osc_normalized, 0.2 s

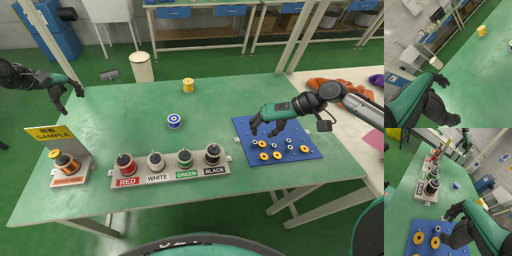R 411 -304 108, 0 1 -100, 45 89 1, 33, tips 15 23 124, 24 71 126, 6 71 125, -10 40 67, -21 39 60. L 585 343 169, 1 0 -100, -96 29 -1, 74, tips 15 -2 125, 23 -91 125, 7 -91 125, -10 -40 66, -22 -39 59. Base. Head -8 49. Camera 95 -11 569, 62 -9 -78, -13 -99 1

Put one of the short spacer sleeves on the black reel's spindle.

[0.016, -0.294, -0.085, -0.005, 0.000, 0.054, 0.33, 0.000, 0.000, 0.000, 0.000, 0.000, 0.000, 0.000, 0.000, 0.000, 0.000, 0.000, 0.000, 0.000, 0.000, 0.000, 0.000, 0.000, 0.000, 0.000, 0.000, 0.000, -0.54, 0.000, 0.000, 0.000, 0.000, 0.000, 0.000, 0.000, 0.000, 0.000, 0.000, 0.000, 0.000, 0.000, 0.000, 0.000, 0.000, 0.000, 0.000, 0.000, 0.000]
